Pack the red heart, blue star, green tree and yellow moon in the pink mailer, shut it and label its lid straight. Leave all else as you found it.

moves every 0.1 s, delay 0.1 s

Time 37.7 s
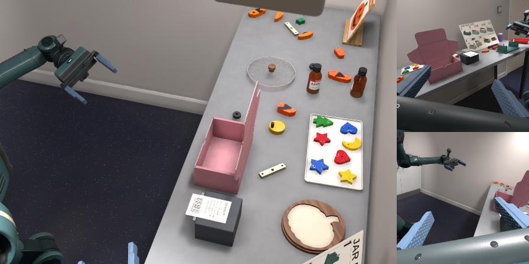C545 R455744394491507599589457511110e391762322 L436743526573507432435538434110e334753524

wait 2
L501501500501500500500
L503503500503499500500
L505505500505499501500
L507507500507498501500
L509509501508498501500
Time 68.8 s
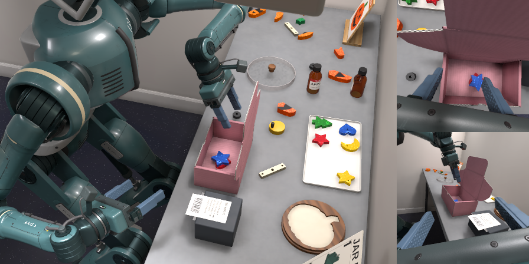C545 R473744439567507573569457441110e376762438 L528754506541589481461498408071e532706591

L523497546499515499500
L526503544500515499500
L530510541500515499500
L536515534500513499500
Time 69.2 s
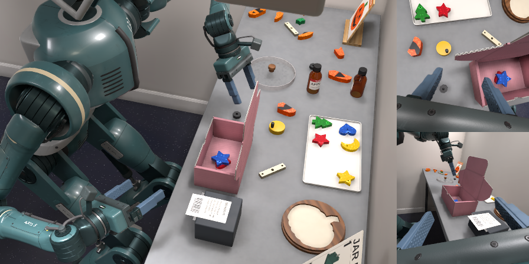C545 R473744439567507573569457441110e376762438 L538751527537588470441497419072e514704621

L540518527501510498500
L545521516501507498500
L548521508500504498500
L550519500
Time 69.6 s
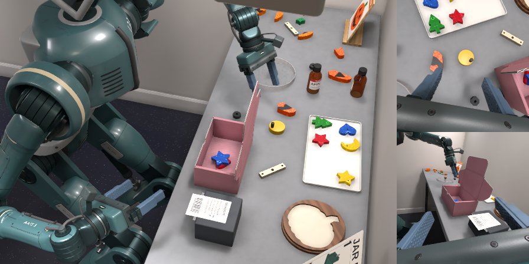C545 R473744439567507573569457441110e376762438 L554758540533587464428499431072e506705628

L551517494499500498500e524505478
L551515489499499498500
L551512487499498498500
L547511486499498498500
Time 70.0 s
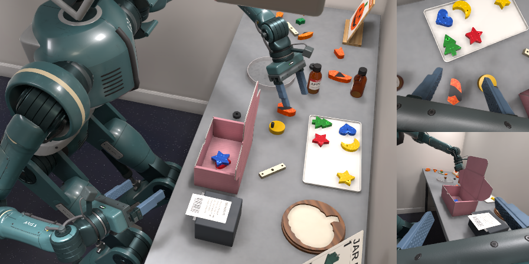C545 R473744439567507573569457441110e376762438 L577766540534586463426500433072e516707619

L542508487499498498500
L530505490499498499500
L518503493
L508501496
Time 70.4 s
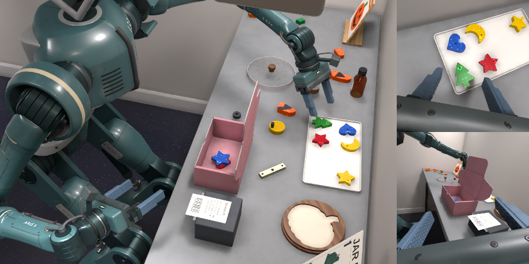C545 R473744439567507573569457441110e376762438 L596771535537585462428500430072e524711607

hold
L500499499
hold
hold
hold
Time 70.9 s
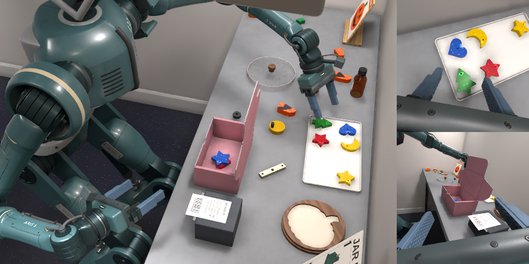C545 R473744439567507573569457441110e376762438 L599771534537585462429500430072e525712605

L501504497500500500492
L503509494
L505516491
L506519489500500500492
L504518492
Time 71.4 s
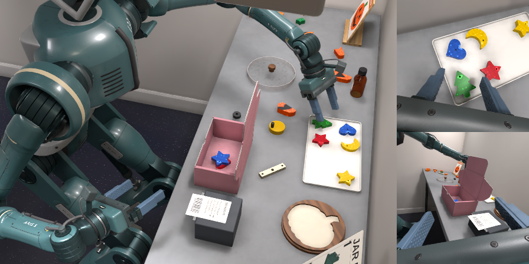C545 R473744439567507573569457441110e376762438 L601775531537585462429500430064e526713602

L502515496500500500492
L501512499
L500510500500500500492
L500506500
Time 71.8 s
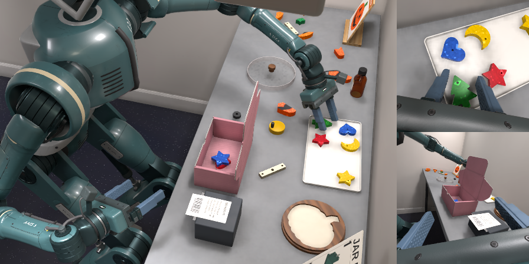C545 R473744439567507573569457441110e376762438 L602782529537585462429500430048e528717599

L500502500500500499496
hold
L499501500500500500492
hold
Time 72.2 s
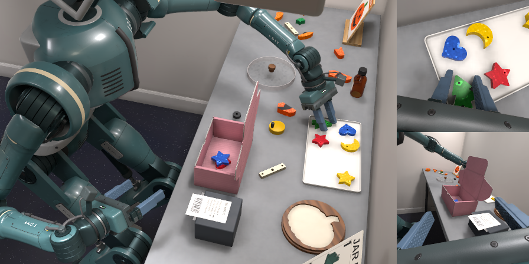C545 R473744439567507573569457441110e376762438 L602783529538584462429501430036e527717599

L500501501500499501492
hold
L500501500500500500492
hold
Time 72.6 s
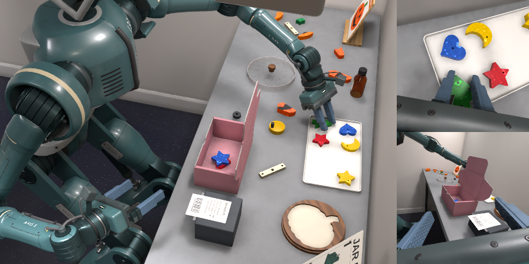C545 R473744439567507573569457441110e376762438 L602783529538585462429500430030e527717599

hold
L500496501
L498488502
L494474503
L487466506500499500500e494481518
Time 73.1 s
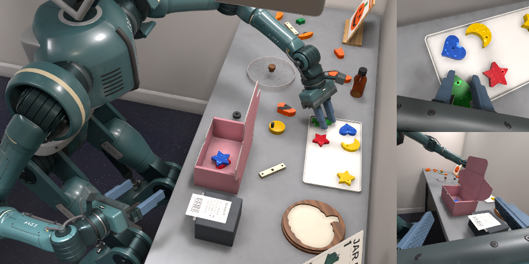C545 R473744439567507573569457441110e376762438 L601781529538585462429500430030e527716600

L473472511500497501500
L458482514500496502500
L451489514500495502500
L450491514500495502500
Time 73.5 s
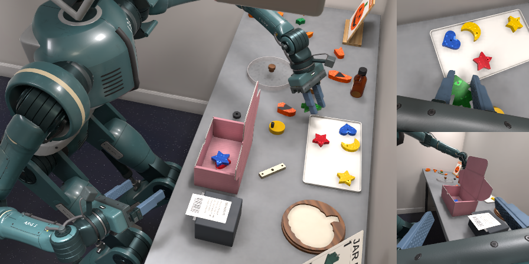C545 R473744439567507573569457441110e376762437 L590769534538585464432500427030e522710611

L449492512499496502500
L448491509499496503500
L448491504499496503500
L448492498500496503500
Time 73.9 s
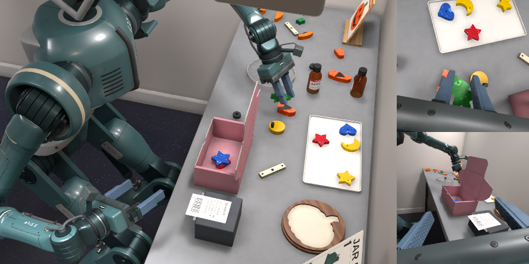C545 R473744439567507574569457441110e376762437 L570766539539585465437498423030e511707624

L451493487500496503500
L455493477500495503500e512498490
L462495467500493502500
L468496461500492500500
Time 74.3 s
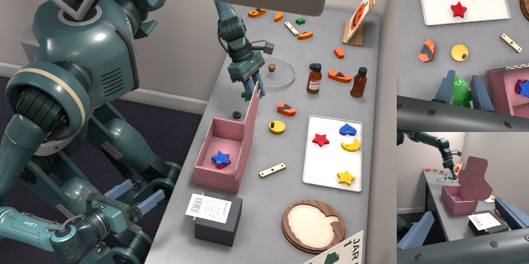C545 R473744439567507573569457441110e376762437 L548762536538587467442495419030e510706625

L472498457500491499500
L475498456501490498500
L477498455501489498500e536511428
L478499455501488498500e528510422
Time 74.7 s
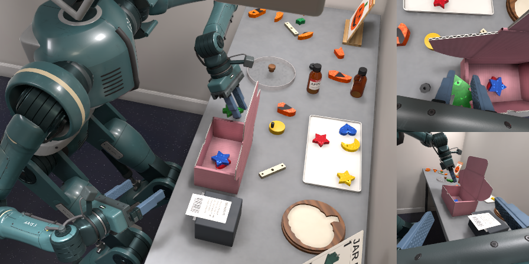C545 R473744439567507573569457441110e376762438 L533760516543587474454496411030e526711603

L480499459501489497500e518508425
L483500464501490497500e509506434
L488500474501493498500e504501454
L492500484500496499500e501497472
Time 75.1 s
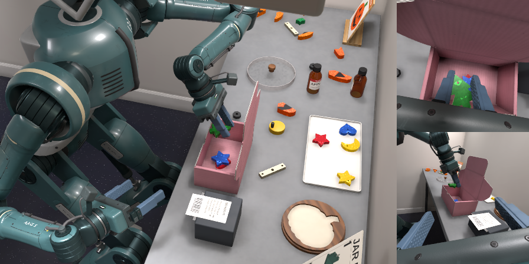C545 R473744439567507573569457441110e376762438 L524760498550585484470499405030e535714571

L496499493e500498488
L499500498e500498497
hold
hold
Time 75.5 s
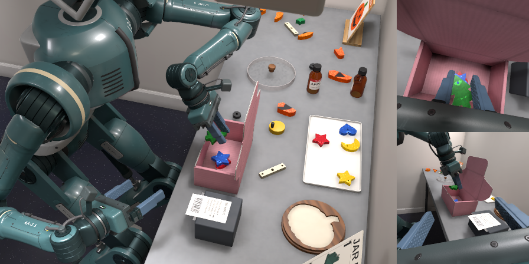C545 R473744439567507573569457441110e376762438 L522759493552584486474500404030e535713564

L502504500
L504510500
L507519499
L509526498
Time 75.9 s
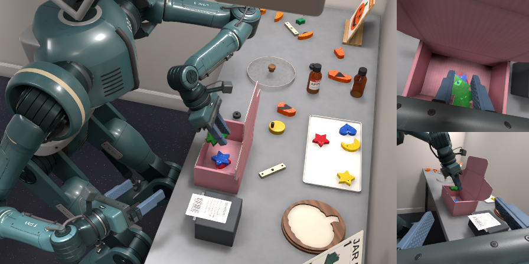C545 R473744439567507573569457441110e376762438 L523762493551585486474500404030e535714565

L508526498
L506522499
L504517499500500500500
L501514500
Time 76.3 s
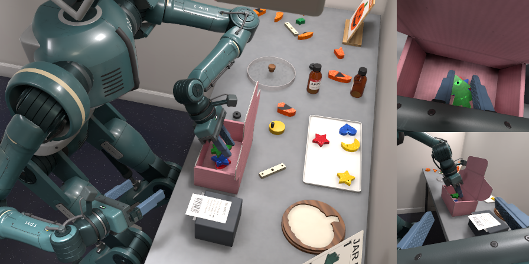C545 R473744439567507573569457441110e376762438 L526771493552584486474500404030e534719566

L500511500
L500509500500500500511
L500505500
hold
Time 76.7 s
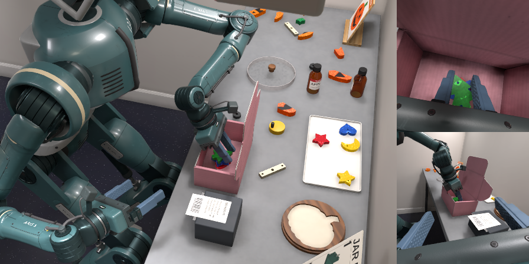C545 R473744439567507573569457441110e376762438 L527778493551585486474500404035e533722567

L500500500
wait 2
L498494500
L496485501
L492472502
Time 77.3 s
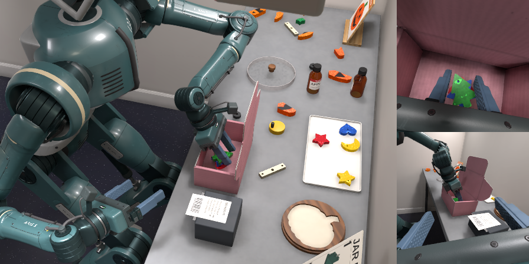C545 R473744439567507573569457441110e376762438 L526777493551585486474500404041e533722566

L491462505e504481497
L495457510500499500500e505474503
L502457519500497500527e505463513
L509463531500496500500e502464529
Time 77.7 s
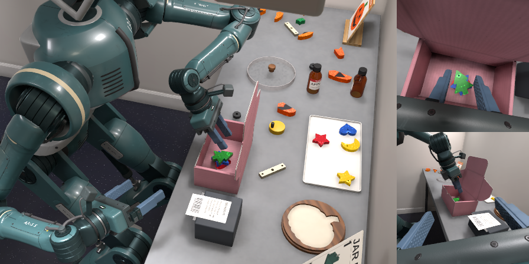C545 R473744439567507573569457441110e376762438 L523762495551585486474500403041e535714567

L514470541501494500500
L519473544501493501500
L523473543500493500500
L528474540500493500500
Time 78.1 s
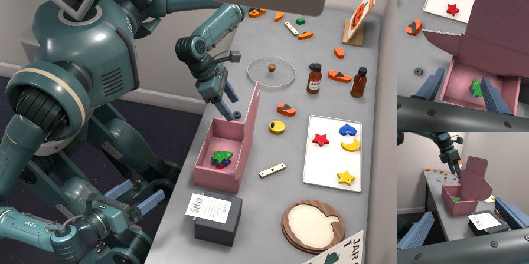C545 R473744439567507573569457441110e376762438 L528749509552585490481500402066e534702584

L533477536501493500500
L541482528501493499500
L548487519500493499500e489494521
L552497508500494499500
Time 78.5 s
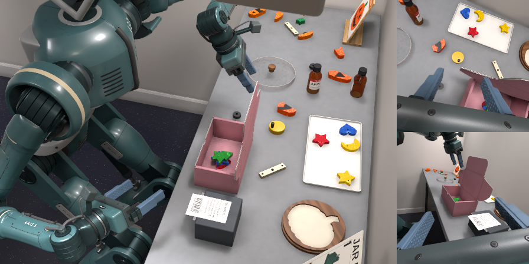C545 R473744439567507573569457441110e376762438 L544737527553585496492500400068e527698603

L553506499501495499500
L551514491501496499500
L549520485500497499500
L547525482500497499500
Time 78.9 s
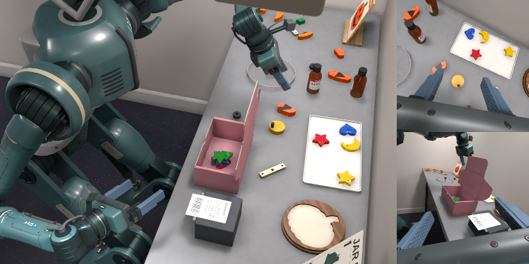C545 R473744439567507573569457441110e376762438 L567738528554584501501501400068e528699602

L544528480500497499500e512510470
L542530478499498499500e511511468
L541532478499498499500e509513468
L539534478500498499500e508514464
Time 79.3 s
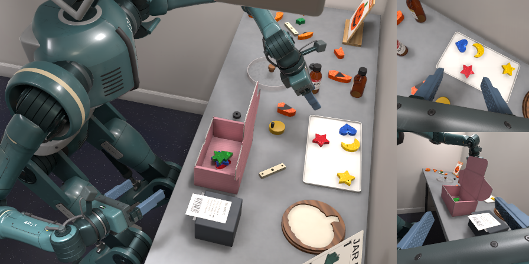C545 R473744439567507573569457441110e376762438 L587750520554584503505500400068e533704589

L538534478500498499500
L534533479499498499500
L530530481
L521523486500499500500
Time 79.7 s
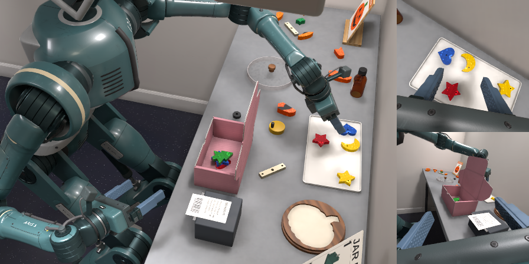C545 R473744439567507573569457441110e376762438 L603764511554584505509500400068e535710573

L512515490
L505507494
hold
hold
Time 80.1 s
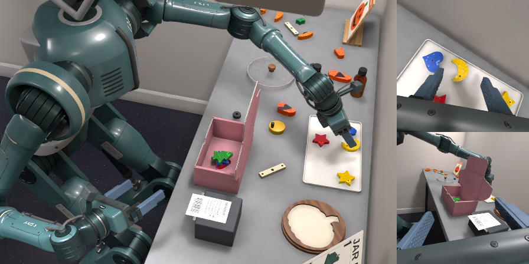C545 R473744439567507573569457441110e376762438 L610771507554584505510500401068e535713564

hold
hold
L503505500500500500492
L507510500
L510515500
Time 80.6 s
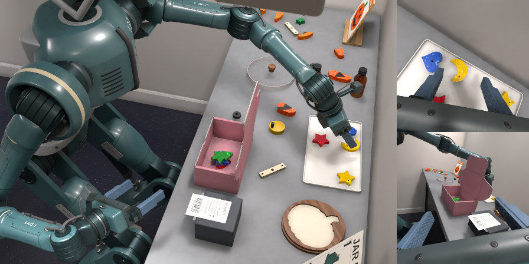C545 R473744439567507573569457441110e376762438 L610771507554584505510500400068e535714563

L512518501500500499492
L509518500
L504515500500500500492
L501512500
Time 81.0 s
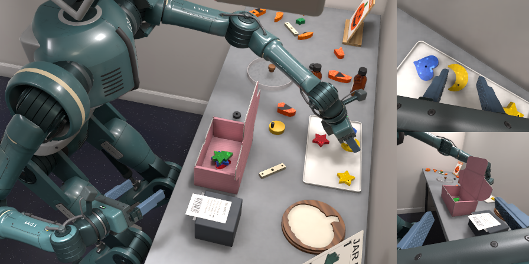C545 R473744439567507573569457441110e376762438 L615779507554584505510500400052e534717558

L500509499500500500495
L500506500
hold
hold
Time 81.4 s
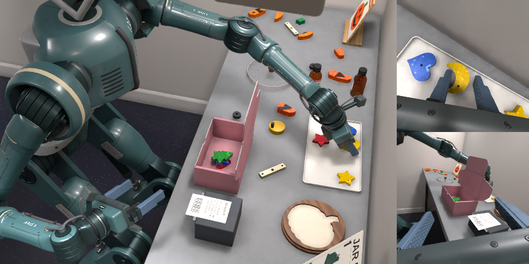C545 R473744439567507573569457441110e376762438 L615783507554584505510500400039e533719556

L500501501500500500492
hold
L500501499499500500492
hold
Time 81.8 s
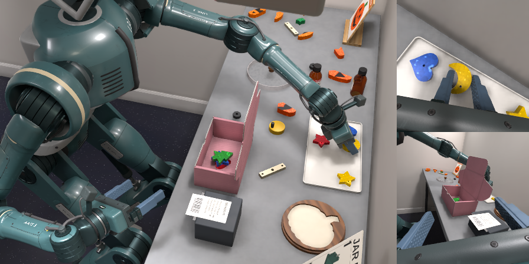C545 R473744439567507573569457441110e376762438 L615783508554584506510500400031e533719556

L500501500500500500492
hold
L500501500500500501492
hold
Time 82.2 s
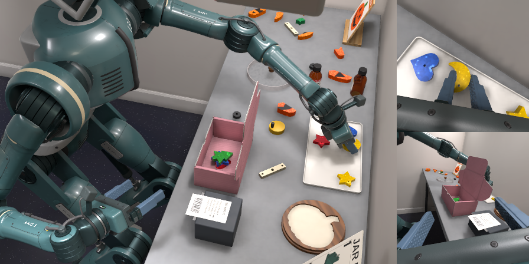C545 R473744439567507573569457441110e376762438 L615783507555583505510500400025e533719556

L500501500500500500500
hold
hold
L499495500
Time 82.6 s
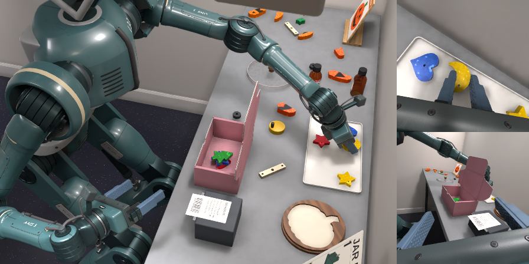C545 R473744439567507573569457441110e376762438 L615783507555584505510500400025e533719556

L497487500
L494473501
L489464503500501500500
L478461508500502500500
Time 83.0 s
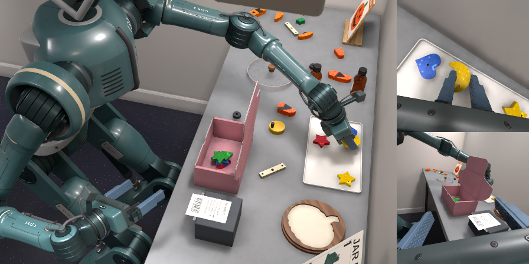C545 R473744439567507573569457441110e376762438 L614777507555584505510500400025e534717560

L467464513500504500500
L462467517501504500500
L460469517501504501500
L459470516501504502500
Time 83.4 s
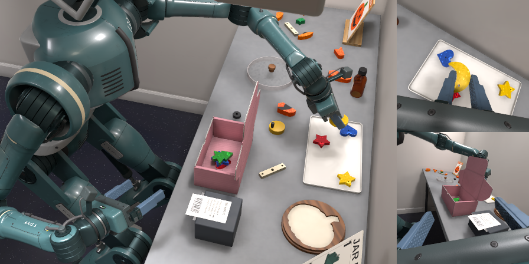C545 R473744439567507574569457441110e376762438 L601761513555583503505500400025e535709577

L458470516501504502500e493482532
L457472515501504502500
L455473513501504502500
L454474512501504502500
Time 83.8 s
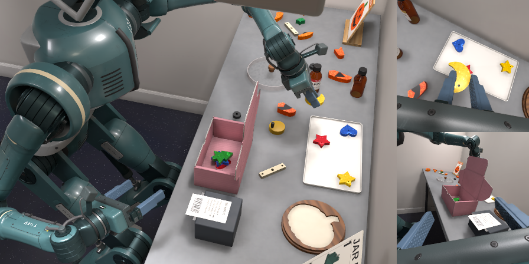C545 R473744439567507574569457441110e376762437 L583748520554584500498501400025e532702592

L453476510501504502500
L451479507500504503500
L450483503501504503500
L448489498501505503500
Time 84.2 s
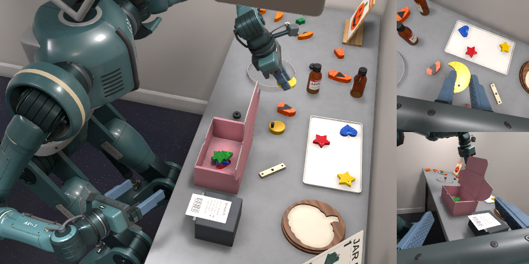C545 R473744439567507574569457441110e376762437 L565738524552585497493501400025e529698600

L448495491501506503500e504492493
L450504484500508503500e507495482
L454513477500508502500e512501474
L460522471500508501500e514507463
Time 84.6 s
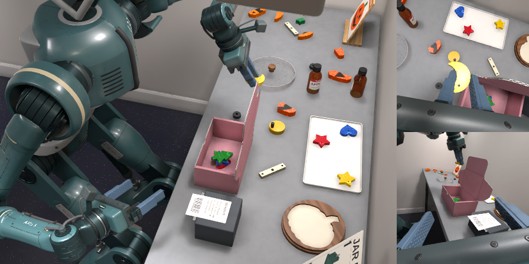C545 R473744439567507573569457441110e376762438 L539734521549587493483502402025e530695597

L466527468499509501500e512512460
L473531466499509500500e511517460
Re500499499 L478533464499508500500e507518458
L482532466499507499500
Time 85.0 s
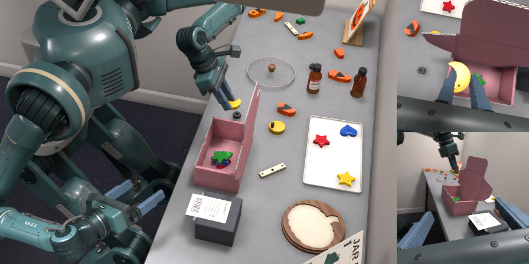C545 R473744439567507573569457441110e376762438 L524746507547587486470501405025e535700580

L486528471498506499500
L491520479498505500500
L495513487499503500500
L498506494
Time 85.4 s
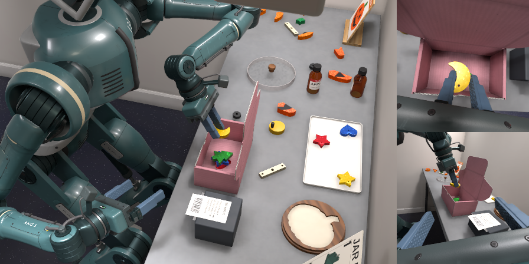C545 R473744439567507573569457441110e376762437 L518758494546587481462500408025e536708566

L499501498500501500500
hold
hold
L503506500500497499500
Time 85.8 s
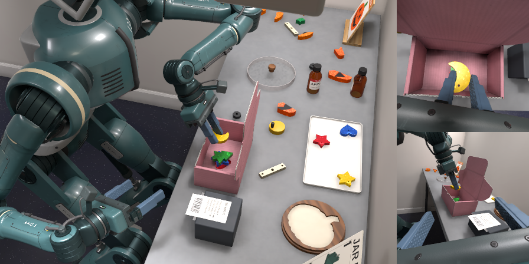C545 R473744439567507573569457441110e376762437 L517760493546587480460500408025e536709565

L506513499499495498500
L509521497499493497500
L510526496499491497500
L507524497499493498500
